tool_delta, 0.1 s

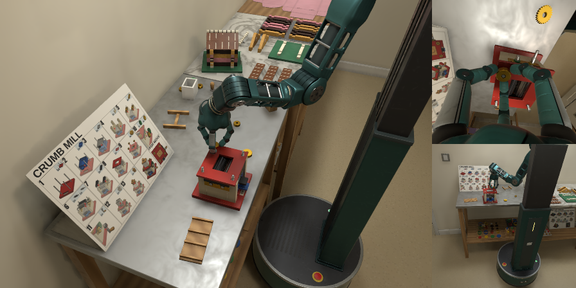R -6 706 739, 0 100 0, 79 0 -62, 27, tips 0 -22 153, 19 11 152, -19 11 152. Base. Camera 1700, 0 69 72, 100 0 0

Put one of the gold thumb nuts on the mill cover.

R500500500500500452504t500501499i500500500m499501500 B500500500
